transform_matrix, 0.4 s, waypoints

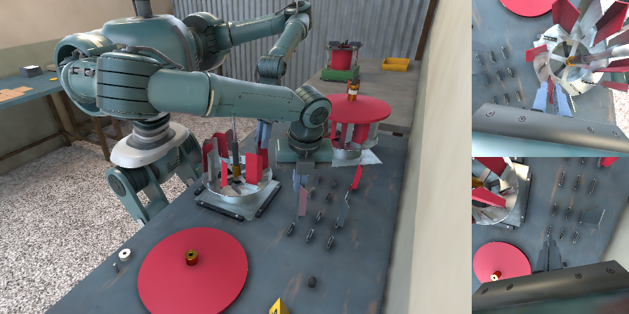R 507 -89 161, -8 16 -98, 90 44 -1, 0. L 349 41 170, -4 -22 -97, -89 45 -7, 13. Base. Camera 663 -596 561, -46 72 -52, 86 51 -6
right matrix: -0.436 0.896 -0.085 0.507 0.882 0.444 0.156 -0.089 0.178 -0.007 -0.984 0.161; gripper: 0.000
left matrix: -0.454 -0.891 -0.036 0.349 -0.865 0.449 -0.223 0.041 0.215 -0.070 -0.974 0.170; gripper: 0.013
base: 0.000 0.000 0.000

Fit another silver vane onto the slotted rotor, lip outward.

right matrix: -0.702 0.698 -0.142 0.444 0.689 0.716 0.112 -0.093 0.180 -0.019 -0.983 0.178
left matrix: -0.372 -0.928 -0.035 0.366 -0.905 0.371 -0.211 0.069 0.208 -0.047 -0.977 0.211
